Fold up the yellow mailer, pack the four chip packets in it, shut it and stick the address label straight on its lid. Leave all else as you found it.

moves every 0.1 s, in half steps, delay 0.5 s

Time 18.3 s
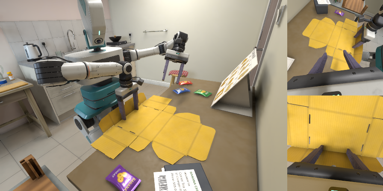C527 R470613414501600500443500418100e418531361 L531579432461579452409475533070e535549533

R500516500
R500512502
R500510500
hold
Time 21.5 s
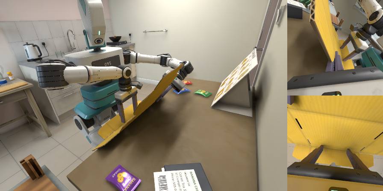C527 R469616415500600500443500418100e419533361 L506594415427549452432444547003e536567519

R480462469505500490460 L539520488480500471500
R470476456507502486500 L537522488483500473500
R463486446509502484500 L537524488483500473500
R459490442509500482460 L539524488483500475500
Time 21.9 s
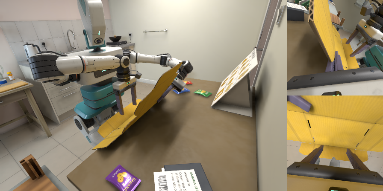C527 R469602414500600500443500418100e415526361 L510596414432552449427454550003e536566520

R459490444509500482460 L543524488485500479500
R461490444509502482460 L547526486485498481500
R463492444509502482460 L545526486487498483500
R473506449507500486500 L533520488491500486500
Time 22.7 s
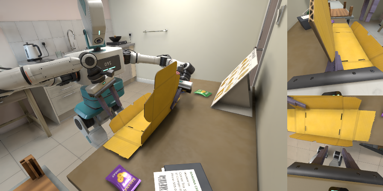C527 R453593391528595514446527421033e368538352 L529607408452559435417495556003e535569523

R514540491
R508522496
Re500494500
hold
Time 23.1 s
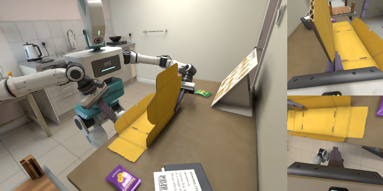C527 R454603386531594516446531421000e361545352 L531607407454559434417498556003e535570521

hold
R515496485500498500500
R533492472
R554484469
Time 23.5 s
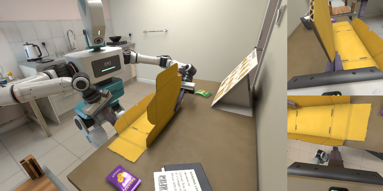C527 R456609384531594516446531422000e363546352 L531607407454559434417498556003e535570521

R573474476
R580476502 L502506500
R578486532
R559502559e570480502
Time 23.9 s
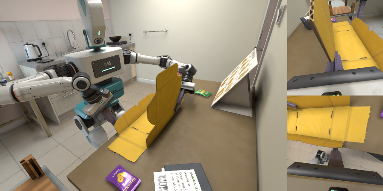C527 R459607381531594516447531421000e366545351 L531607407454559434417499556003e535570521

R538512574
R514518567
R496518546
R493510524
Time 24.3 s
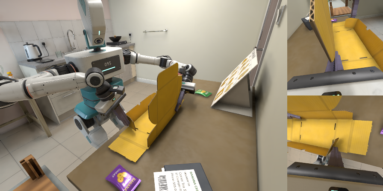C527 R475603382530594516447530421000e383541350 L532607407455559433417499556003e535570522

hold
hold
hold
hold
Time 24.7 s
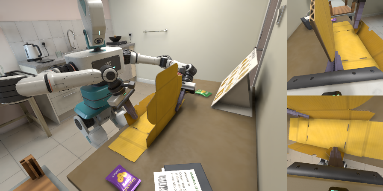C527 R479607396531594516447531421000e392539350 L532607407454559434417499556003e535570521

hold
hold
R500500496
R503496482
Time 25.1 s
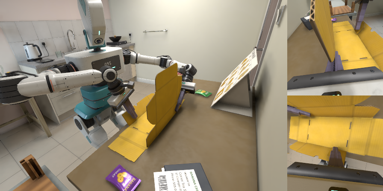C527 R479607396531594516447531421000e392539350 L532607407454560434417499556003e535570521

R504488462
R495482436500500498500
R488480415500502496500
R491488402503504490500
R499498400505504484500
R507506398505506480500
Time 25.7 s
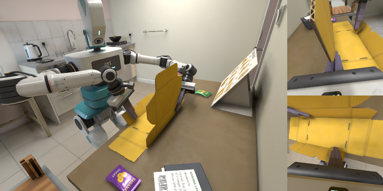C527 R479605390531594516447531421000e390540350 L532607407454559434417499556003e535570521

R517508397503508476500e458522502
R531506402503508478500e482516501
R545502412503508480500e512514497
R565498433501506484500e536508496
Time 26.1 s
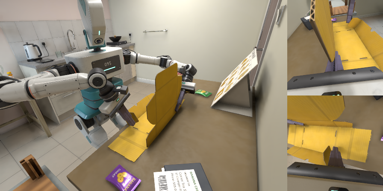C527 R478603369540590518448538423000e377544349 L532607407454559434417499556003e535570521

R578496456497506488500
R572496500
R552498541
R511502562
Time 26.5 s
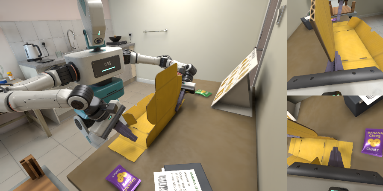C527 R486604348555581518451549428000e373549349 L532607407454560434417499556003e535570521

R475506567500500498500
R464510574
R476514583
R506512584
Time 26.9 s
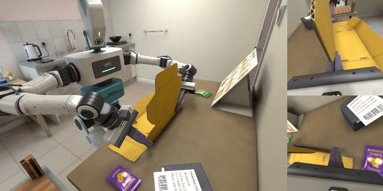C527 R498603349558580516452550428000e385548349 L532607407454559434417499556003e535571521

R536508576
R557504555
R562500533
R547498514
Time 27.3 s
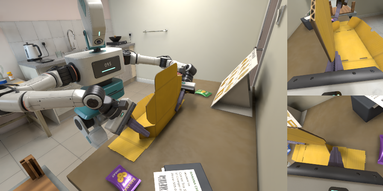C527 R493605365559579515452550428000e378548349 L531607407454559434418500557003e535571521

R524500501
hold
R502500498
hold
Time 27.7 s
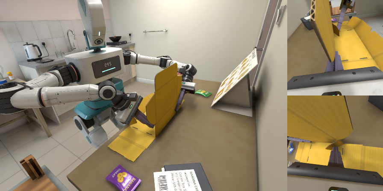C527 R505606378559579516452550428000e391547349 L532607407454559434417499556003e535571521

hold
hold
hold
R496500498
R486500495e486490499
